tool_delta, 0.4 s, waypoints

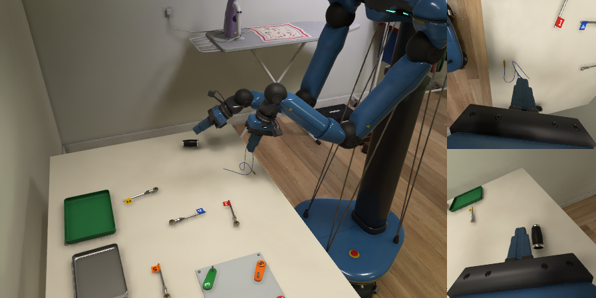R -112 794 1351, -83 53 -18, -14 10 98, 0. L 92 764 1175, -33 94 3, -91 -31 -26, 0. Base. Camera 888, 0 55 84, 100 1 0

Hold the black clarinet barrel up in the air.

R496513511494481498540 L500500500 B500500500
